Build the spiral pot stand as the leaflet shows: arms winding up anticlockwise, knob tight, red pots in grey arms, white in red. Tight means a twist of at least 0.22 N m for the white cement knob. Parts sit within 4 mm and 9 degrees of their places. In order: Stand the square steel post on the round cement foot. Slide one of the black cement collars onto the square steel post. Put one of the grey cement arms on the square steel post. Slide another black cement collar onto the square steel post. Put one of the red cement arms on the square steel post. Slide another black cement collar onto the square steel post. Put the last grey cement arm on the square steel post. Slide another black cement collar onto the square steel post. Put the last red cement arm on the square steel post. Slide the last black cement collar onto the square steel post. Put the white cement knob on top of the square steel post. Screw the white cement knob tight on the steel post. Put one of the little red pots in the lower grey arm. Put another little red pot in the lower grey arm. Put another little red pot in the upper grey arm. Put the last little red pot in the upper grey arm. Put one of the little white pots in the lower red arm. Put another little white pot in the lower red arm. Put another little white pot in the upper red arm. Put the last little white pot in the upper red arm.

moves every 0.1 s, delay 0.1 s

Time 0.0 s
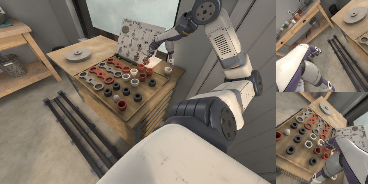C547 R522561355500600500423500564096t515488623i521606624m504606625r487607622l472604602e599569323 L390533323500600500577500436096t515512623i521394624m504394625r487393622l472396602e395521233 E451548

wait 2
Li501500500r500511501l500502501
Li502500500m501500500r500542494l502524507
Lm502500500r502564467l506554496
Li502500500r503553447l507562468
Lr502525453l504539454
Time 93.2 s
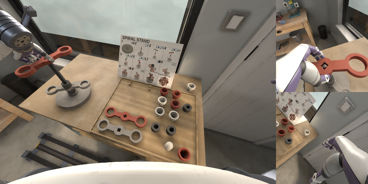C552 R611560294500600500498500600096t515488623i521606624m504606625r487607622l472604602e637568215 L388573352508591540597501477047t515483624i523420626m506421625r490457556l478459551e363554262 E500552

L500524499
L500532499
L500536500
L500539500
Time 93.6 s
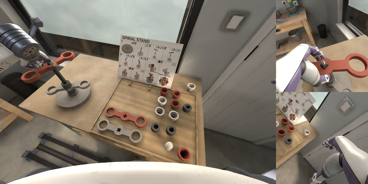C552 R611560294500600500498500600096t515488623i521606624m504606625r487607622l472604602e637568215 L388582352508591540597501477047t515483624i523420626m506421625r490457556l478459551e363556260 E500552

L500539499e500505497
L500539499e499504496
L500538499
L500533499
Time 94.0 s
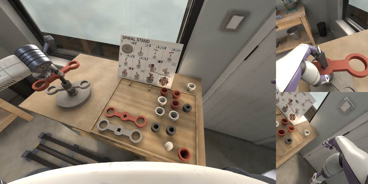C552 R611560294500600500498500600096t515488623i521606624m504606625r487607622l472604602e637568215 L388597352508591540597501477047t515483624i523420626m506421625r490457556l478459551e363558258 E500552

L500527499t503465489m501510498
L500519500
L500514500
L500507499
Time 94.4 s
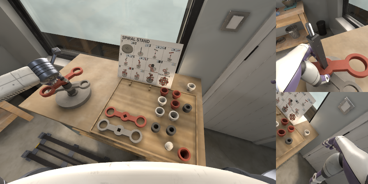C552 R611560294500600500498500600096t515488623i521606624m504606625r487607622l472604602e637568215 L388609352509591540597501477047t514482624i523420626m506421625r490457556l478459551e363561258 E500552

L500502499
hold
hold
L500501500500497500500
L500501500500495500500
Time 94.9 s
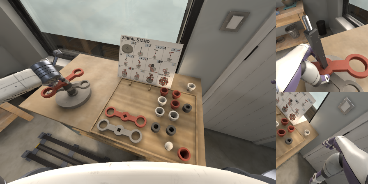C552 R611560294500600500498500600096t515488623i521606624m504606625r487607622l472604602e637568215 L388610352509591540597501477047t514482624i523420626m506421625r490457556l478459551e363561258 E500552

hold
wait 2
Lt502482496i499513498m500505499
Lt499500500i500501500m500501500
Lt500502500i500498500m500498500
